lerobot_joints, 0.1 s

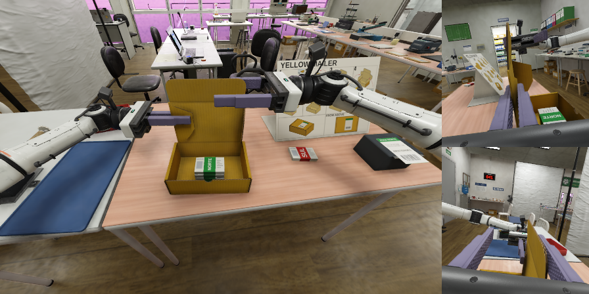R joints 80 44 -79 87 -12 49 -82, 511 5 1075, -3 100 -1, 100 3 -4, 86. L joints 64 45 -68 69 -16 69 -93, 550 101 975, 1 -100 0, -100 -1 1, 9. Torso joints 268. Base. Head 0 44. Camera 151 0 1241, 72 0 -69, 0 -100 0
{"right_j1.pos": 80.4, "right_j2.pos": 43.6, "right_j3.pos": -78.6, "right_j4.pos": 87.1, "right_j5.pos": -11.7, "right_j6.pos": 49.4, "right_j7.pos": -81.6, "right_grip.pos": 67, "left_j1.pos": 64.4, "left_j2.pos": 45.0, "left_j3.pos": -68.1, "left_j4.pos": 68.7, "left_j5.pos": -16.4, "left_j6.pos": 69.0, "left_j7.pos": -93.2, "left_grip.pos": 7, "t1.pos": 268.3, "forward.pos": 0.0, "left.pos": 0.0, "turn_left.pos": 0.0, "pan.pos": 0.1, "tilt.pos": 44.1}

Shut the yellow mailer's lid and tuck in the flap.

{"right_j1.pos": 80.0, "right_j2.pos": 45.9, "right_j3.pos": -78.9, "right_j4.pos": 91.5, "right_j5.pos": -11.1, "right_j6.pos": 47.5, "right_j7.pos": -82.3, "right_grip.pos": 67, "left_j1.pos": 64.0, "left_j2.pos": 44.8, "left_j3.pos": -68.3, "left_j4.pos": 68.2, "left_j5.pos": -16.5, "left_j6.pos": 68.7, "left_j7.pos": -93.3, "left_grip.pos": 0, "t1.pos": 267.4, "forward.pos": 0.1, "left.pos": -0.1, "turn_left.pos": 0.0, "pan.pos": 0.1, "tilt.pos": 44.1}
